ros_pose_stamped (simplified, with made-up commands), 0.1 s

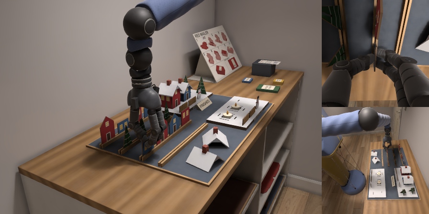R 745 124 65, -5 0 -100, -100 -5 5, 0, tips 0 -11 176, 15 9 177, -15 9 178. Base. Camera 197 791 513, 55 -75 -37, -81 -58 -4
pose: {position: {x: 0.7451, y: 0.1236, z: 0.0652}, orientation: {x: 0.723, y: -0.690, z: -0.019, w: 0.017}}
gripper: {position: 0.0000}
thumb: {thumb_x: 0.0000, thumb_y: -0.0107, thumb_z: 0.1758}
index: {index_x: 0.0152, index_y: 0.0092, index_z: 0.1774}
middle: {middle_x: -0.0152, middle_y: 0.0089, middle_z: 0.1777}
base: {forward: 0.0000, left: 0.0000, turn_left: 0.000}

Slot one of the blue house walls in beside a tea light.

pose: {position: {x: 0.7456, y: 0.1232, z: 0.0944}, orientation: {x: 0.723, y: -0.690, z: -0.019, w: 0.017}}
thumb: {thumb_x: 0.0000, thumb_y: 0.0130, thumb_z: 0.1628}
index: {index_x: 0.0152, index_y: -0.0088, index_z: 0.1685}
middle: {middle_x: -0.0152, middle_y: -0.0104, middle_z: 0.1684}
